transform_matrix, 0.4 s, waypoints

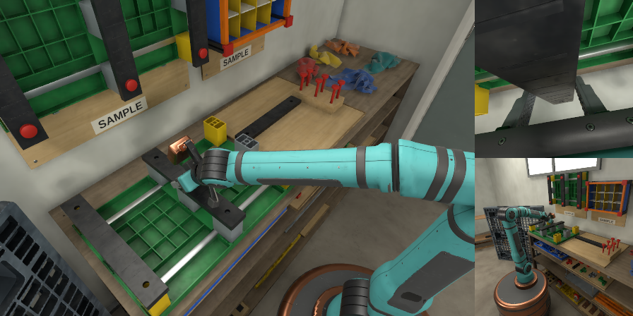R 635 229 122, 71 8 -70, -10 99 0, 59. Camera 88 510 788, 53 -48 -70, -67 -74 1
matrix: -0.694 -0.104 0.713 0.635 -0.071 0.995 0.075 0.229 -0.717 0.002 -0.697 0.122; gripper: 0.059

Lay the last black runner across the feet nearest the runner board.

matrix: -0.695 -0.104 0.712 0.635 -0.071 0.995 0.076 0.229 -0.716 0.002 -0.699 0.123; gripper: 0.074
